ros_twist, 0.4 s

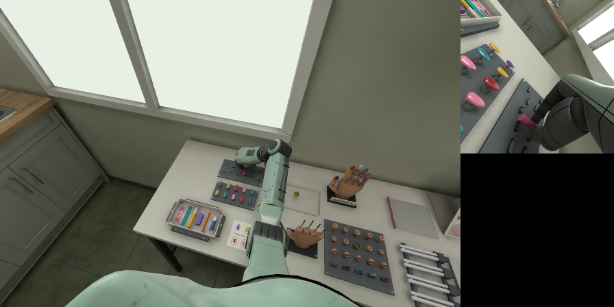R 595 398 50, 22 14 -96, -36 93 5, 0, tips 19 43 149, 21 70 150, 8 53 77, -13 50 69. Base. Head 41 49. Camera 90 52 847, 50 44 -75, 66 -75 0

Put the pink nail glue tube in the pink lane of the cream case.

twist: {linear: {x: -0.174, y: 0.039, z: 0.051}, angular: {x: 0.07, y: 0.18, z: -0.03}}
gripper: {position: 0.000}
thumb: {thumb_x: 0.000, thumb_y: 0.000, thumb_z: 0.000}
index: {index_x: 0.000, index_y: 0.000, index_z: 0.000}
middle: {middle_x: 0.000, middle_y: 0.000, middle_z: 0.000}
ring: {ring_x: 0.000, ring_y: 0.000, ring_z: 0.000}
cmd_vel: {linear: {x: 0.000, y: 0.000}, angular: {z: 0.000}}
head: {pan: 0.00, tilt: 0.00}
